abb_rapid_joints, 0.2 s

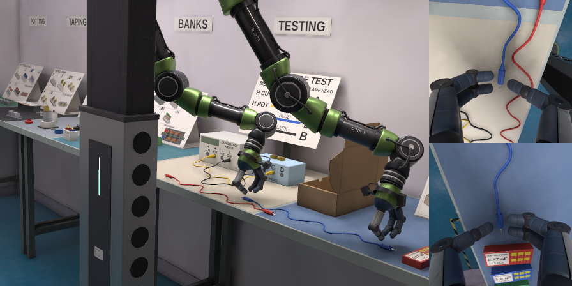R joints 58 26 48 -30 -95 -54, 291 -659 29, 5 0 -100, 100 -3 5, 20, tips 0 -19 130, 12 18 131, -12 18 131. L joints -55 16 62 29 -101 53, 294 -160 28, 5 0 -100, -100 3 -5, 20, tips 0 19 129, 12 -18 131, -12 -18 130. Torso joints 821. Base. Camera -957 -1302 528, 68 71 -19, 73 -68 5
T_ROB_R: MoveAbsJ [58.4,25.6,47.9,-30.4,-95.0,-53.6], vmax, fine, tool0;
T_ROB_R: g_MoveTo 20.0;
T_ROB_R: Set_thumb [0.0,-18.9,129.8];
T_ROB_R: Set_index [11.5,18.1,130.7];
T_ROB_R: Set_middle [-11.5,18.2,130.9];
T_ROB_L: MoveAbsJ [-54.6,16.3,61.7,29.2,-100.8,52.9], vmax, fine, tool0;
T_ROB_L: g_MoveTo 20.0;
T_ROB_L: Set_thumb [0.0,18.7,129.3];
T_ROB_L: Set_index [11.5,-18.3,130.7];
T_ROB_L: Set_middle [-11.5,-18.5,130.3];
Set_torso [820.9];
Set_base [0.0,0.0,0.0];

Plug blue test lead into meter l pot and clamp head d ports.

T_ROB_R: MoveAbsJ [58.5,25.8,47.0,-30.4,-94.1,-53.8], vmax, fine, tool0;
T_ROB_R: g_MoveTo 20.3;
T_ROB_R: Set_thumb [0.0,-18.9,129.9];
T_ROB_R: Set_index [11.5,18.2,130.6];
T_ROB_R: Set_middle [-11.5,18.6,131.1];
T_ROB_L: MoveAbsJ [-54.6,16.5,60.8,29.1,-100.2,52.3], vmax, fine, tool0;
T_ROB_L: g_MoveTo 20.4;
T_ROB_L: Set_index [11.5,-18.2,130.8];
T_ROB_L: Set_middle [-11.5,-18.5,130.2];
Set_base [-0.1,0.0,0.0];
